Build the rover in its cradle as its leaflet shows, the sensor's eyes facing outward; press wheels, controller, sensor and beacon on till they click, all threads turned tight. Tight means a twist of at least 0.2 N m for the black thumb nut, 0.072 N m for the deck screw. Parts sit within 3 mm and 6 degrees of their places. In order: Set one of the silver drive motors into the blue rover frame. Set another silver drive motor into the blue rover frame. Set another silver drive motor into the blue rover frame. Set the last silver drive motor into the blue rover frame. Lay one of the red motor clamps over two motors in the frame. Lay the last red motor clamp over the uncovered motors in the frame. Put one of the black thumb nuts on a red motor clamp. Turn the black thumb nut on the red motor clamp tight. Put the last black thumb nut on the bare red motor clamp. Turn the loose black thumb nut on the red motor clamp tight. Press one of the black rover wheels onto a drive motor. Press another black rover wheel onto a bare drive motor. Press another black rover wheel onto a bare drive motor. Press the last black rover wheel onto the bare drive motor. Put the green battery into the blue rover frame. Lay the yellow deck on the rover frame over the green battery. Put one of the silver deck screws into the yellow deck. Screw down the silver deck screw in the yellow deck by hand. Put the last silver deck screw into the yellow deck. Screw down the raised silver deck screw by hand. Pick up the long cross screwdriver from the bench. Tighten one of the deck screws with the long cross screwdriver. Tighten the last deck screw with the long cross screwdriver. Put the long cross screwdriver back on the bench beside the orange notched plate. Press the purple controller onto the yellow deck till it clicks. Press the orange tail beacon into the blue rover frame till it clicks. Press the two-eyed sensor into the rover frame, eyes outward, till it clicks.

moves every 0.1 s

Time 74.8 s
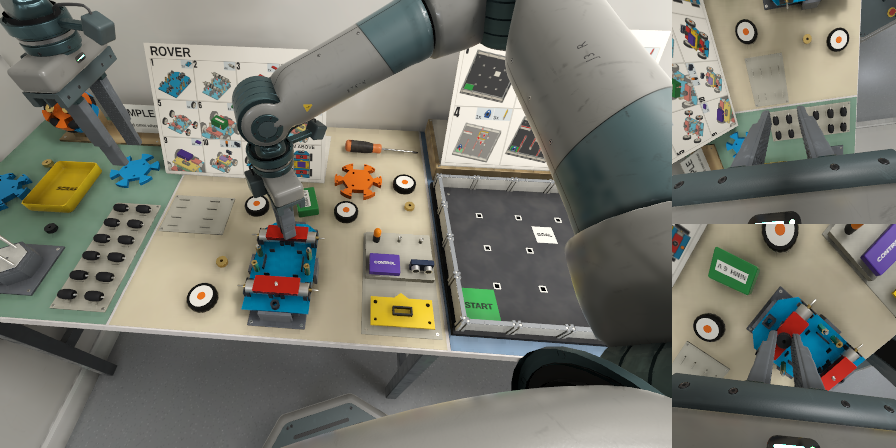C553 R478626341499600500548501412023e557529356 L413588354500600501494500400041e366518283

R500499499500488500510
R501499499500474500500
R501499499500455500500e499502500
R501499499500441499500
R501499499500432500500
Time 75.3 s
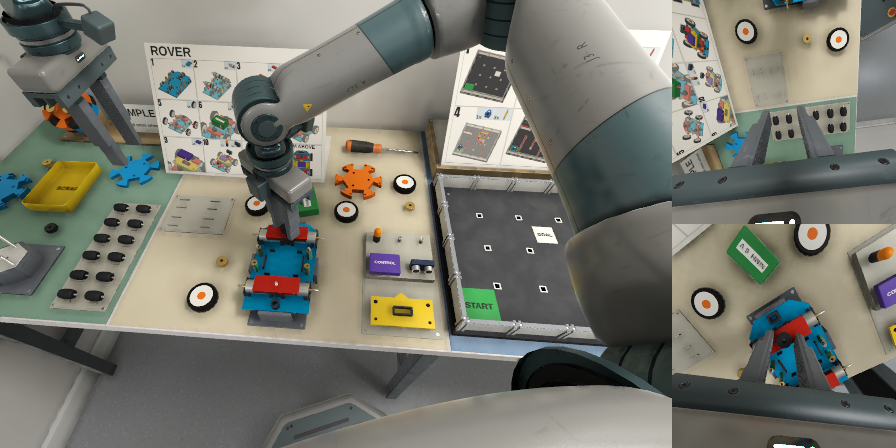C553 R478626341500600500579500439033e557529356 L413588354500600501494500400041e366518283

R501499499500428500500
R502499500500427500500
R502499500500426500500e501506501
R501500499500426500500
R501500499500426500500
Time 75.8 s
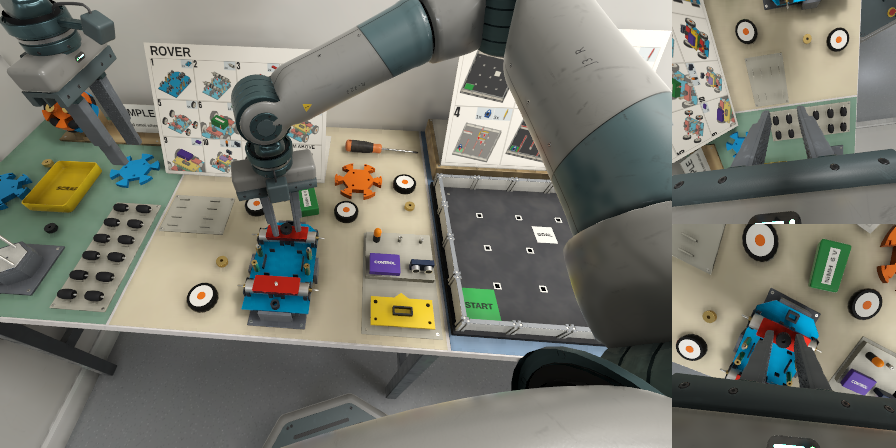C553 R479626341500600500594500535033e557531357 L413588354500600501494501400041e366518283

R501500499500426500500e501505501
R501499500500426500500
R501499500500426500500
R501499499500426500500e502504501
R501499499499426500500
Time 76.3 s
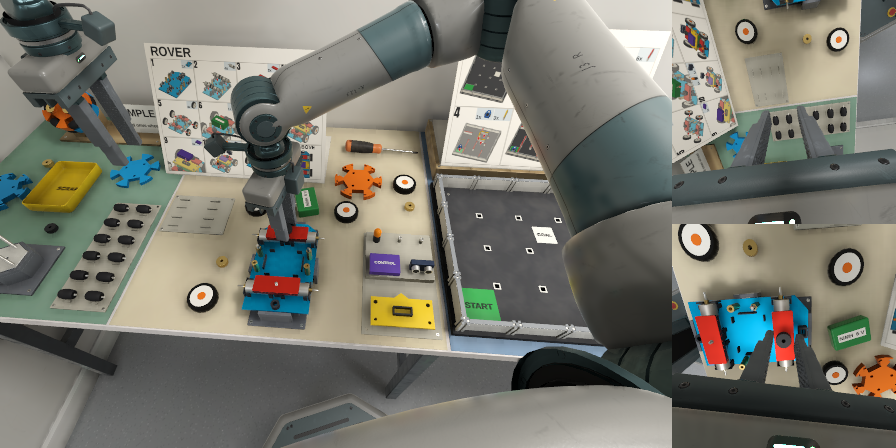C553 R479626341500600500517500599033e558533357 L413588354500600501494501400041e366518283

R501499499499426500500
R501499499499426500500e500503500
R501500499500426501500
R501499499500426501500
R501499499500426501500
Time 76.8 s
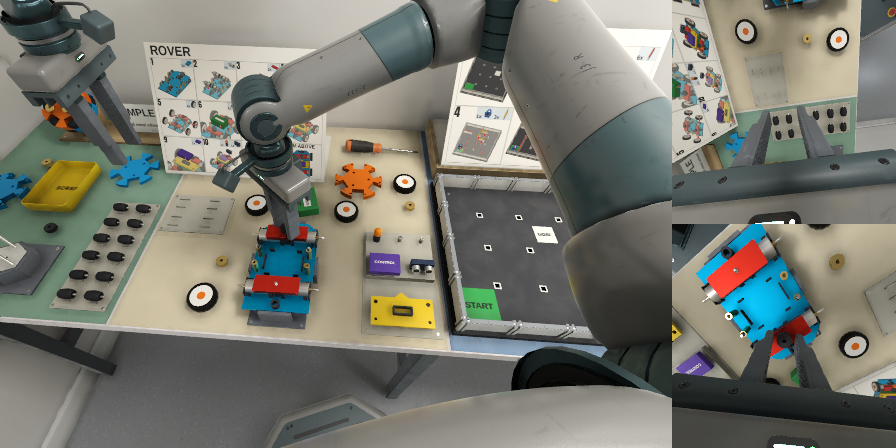C553 R479626341500600500424500564033e558534357 L413588354500600501494500400041e366518283

R501499499500426500500e500505501
R500499499500426500500
R500499499500426500500
R500500499500426500500e498502500
R501500500500426500500
